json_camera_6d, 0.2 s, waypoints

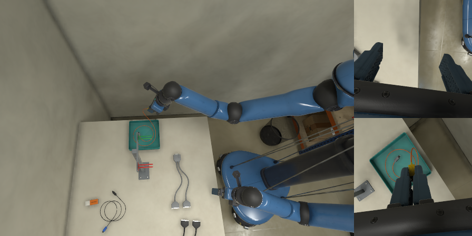R -124 -44 996, -47 28 84, 34 -82 46, 9. L 227 365 994, -28 27 92, 95 22 22, 94. Camera 1117, 6 -40 -91
{"right": {"position": [-0.124, -0.044, 0.996], "rotation": [-0.816, -0.500, -0.291, 0.337, -0.820, 0.463], "gripper": 0.009}, "left": {"position": [0.227, 0.365, 0.994], "rotation": [0.147, -0.937, 0.316, 0.948, 0.224, 0.224], "gripper": 0.094}}

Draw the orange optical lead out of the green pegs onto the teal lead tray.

{"right": {"position": [-0.140, -0.011, 1.013], "rotation": [-0.843, -0.456, -0.287, 0.289, -0.832, 0.474], "gripper": 0.000}, "left": {"position": [0.227, 0.365, 0.994], "rotation": [0.147, -0.937, 0.316, 0.949, 0.224, 0.224], "gripper": 0.094}}
